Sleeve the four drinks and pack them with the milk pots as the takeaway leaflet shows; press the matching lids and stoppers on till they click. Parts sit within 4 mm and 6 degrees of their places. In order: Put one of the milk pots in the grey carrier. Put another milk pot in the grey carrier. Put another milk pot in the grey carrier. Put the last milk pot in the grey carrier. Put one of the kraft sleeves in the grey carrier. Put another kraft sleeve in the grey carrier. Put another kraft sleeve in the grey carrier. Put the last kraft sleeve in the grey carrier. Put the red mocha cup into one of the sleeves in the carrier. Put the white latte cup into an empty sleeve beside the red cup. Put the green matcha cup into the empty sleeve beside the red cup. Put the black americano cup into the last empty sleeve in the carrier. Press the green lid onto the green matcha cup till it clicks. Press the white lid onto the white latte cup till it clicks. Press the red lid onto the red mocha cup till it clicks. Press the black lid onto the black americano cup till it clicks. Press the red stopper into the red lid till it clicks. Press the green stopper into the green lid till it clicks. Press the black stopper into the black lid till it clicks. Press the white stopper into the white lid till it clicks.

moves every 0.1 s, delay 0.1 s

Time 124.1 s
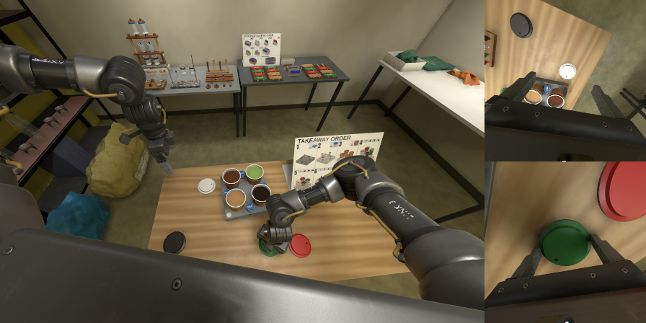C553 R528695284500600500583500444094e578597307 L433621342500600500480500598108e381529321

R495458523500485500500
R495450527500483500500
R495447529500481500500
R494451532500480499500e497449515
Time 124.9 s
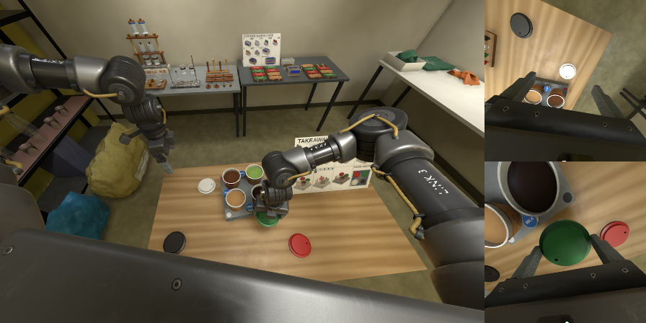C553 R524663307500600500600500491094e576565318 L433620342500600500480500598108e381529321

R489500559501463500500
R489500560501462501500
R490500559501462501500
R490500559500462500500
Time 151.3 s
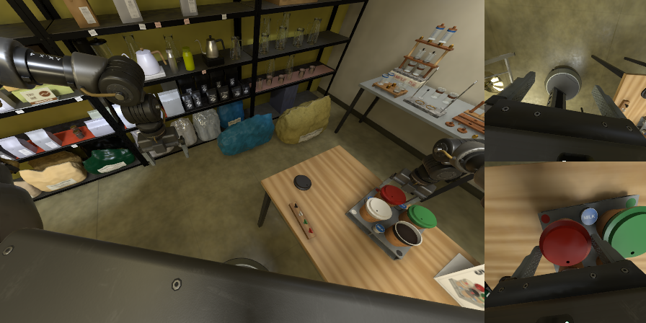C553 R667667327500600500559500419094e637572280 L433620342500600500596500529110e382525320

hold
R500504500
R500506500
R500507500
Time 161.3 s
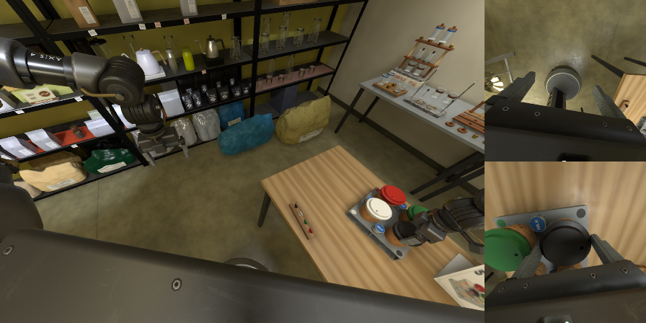C553 R659668287500600500422500437094e656565236 L433620342500600500596500529110e382525320

hold
hold
hold
R500503500
R500505500
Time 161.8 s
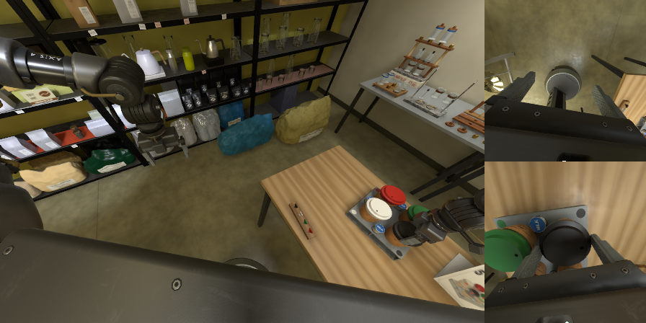C553 R659668287500600500422500438094e656565236 L433620342500600500596500529110e382525320

R500506500
R500507500
hold
hold
R500505500
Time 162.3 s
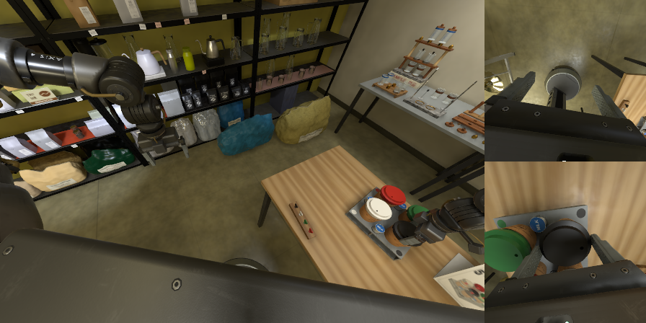C553 R659668287501600500422501438094e657565236 L433621342501600500596499529110e383525320

R500503500
hold
hold
hold
R500502500500500500516
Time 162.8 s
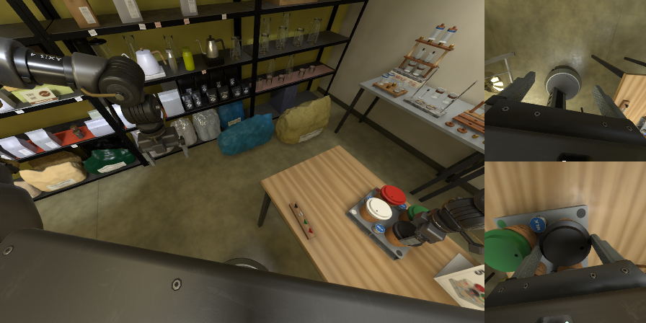C553 R659668287500600500422501438094e656565236 L433620342500600500596500529110e382525320

hold
hold
hold
R499497500
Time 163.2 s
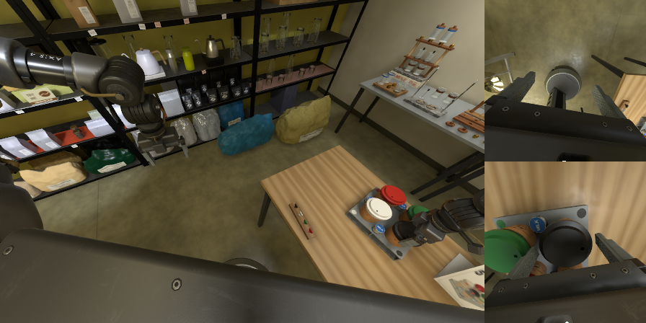C553 R658669287500600500422500438110e656565236 L433620342500600500596500529110e382525320

R499487499
R498475500
R491462501500501500500
R480458502500502501500
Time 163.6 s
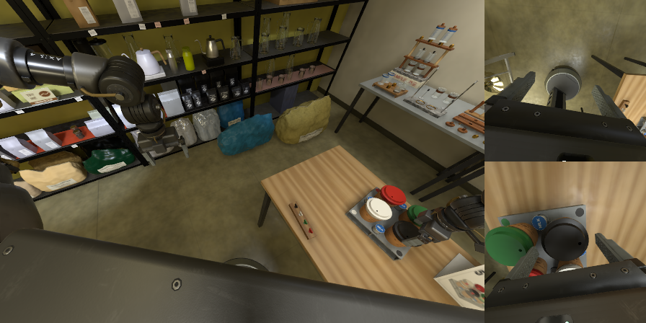C553 R658662287501600500422501438110e657563234 L433620342500600500596500529110e382525320

R465472503500504500500
R451492504499505500500
R443507505499506500500
R442512506500506501500e495510526
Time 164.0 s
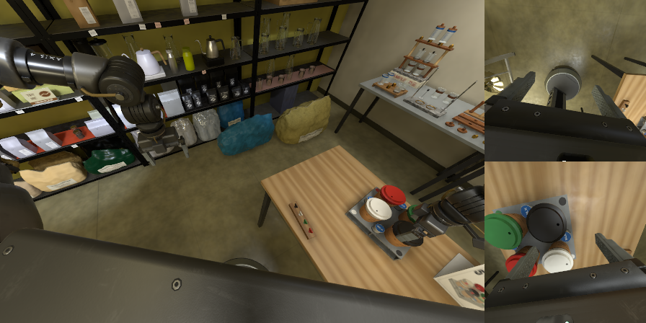C553 R643653288501600500418501442110e657561234 L433620342500600500596500529110e382525320

R442514505500507501500e494511529
R442515504500507501500
R443517504500506500500
R445520504500506500500
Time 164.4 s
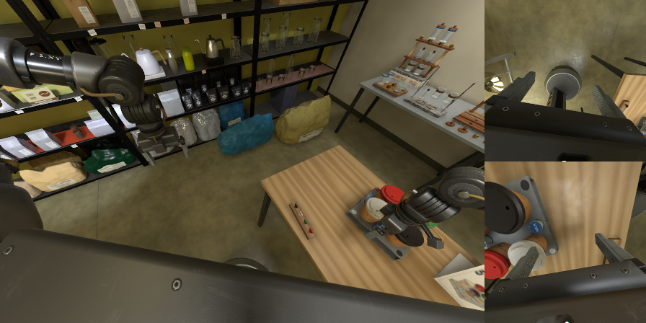C553 R620659290500600500413500450110e655565244 L433620342500600500596500529110e382525320

R446523505500506500500
R447525504500506501500
R447526504500506501500
R447525504500506501500e469523543
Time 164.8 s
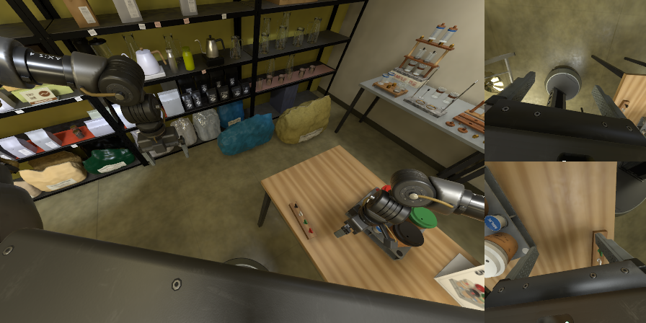C553 R599668292500600500409500457110e648575260 L433620342500600500596500529110e382525320

R446525505500506500500e465520547
R449524505500506500500e462521542
R458520504500504500500e468521530
R470514502500503500500
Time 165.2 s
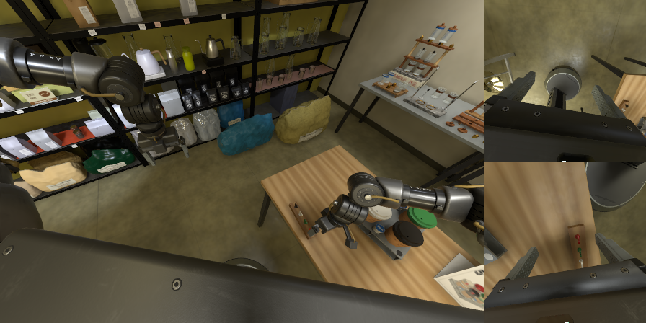C553 R579678294500600500406500465110e635585277 L433620342500600500596500529110e382525320

R484507500
hold
hold
hold
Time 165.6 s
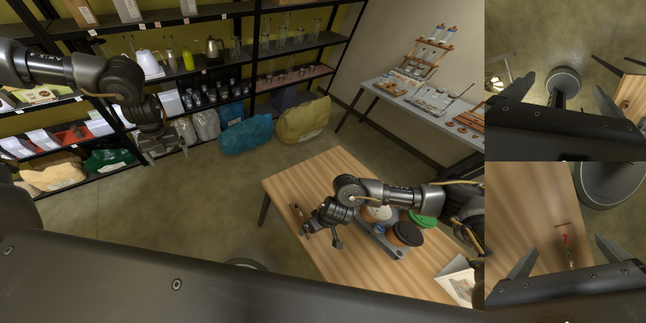C553 R573681295501600500406500467110e628589283 L433620342500600500596500529110e382525320

hold
R500500500500500500460
R500500500500500500460
R500500500500500500460
